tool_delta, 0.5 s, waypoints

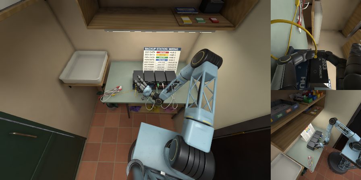R 4 794 580, -84 -2 55, 3 -100 0, 3, tips 0 -15 157, 30 116 165, 0 12 159, -30 116 165. Base. Camera 899, 0 83 55, 100 0 0

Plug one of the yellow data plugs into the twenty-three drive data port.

R492500505501501500497t500517489i500500500m500472481r500500500 B500500500
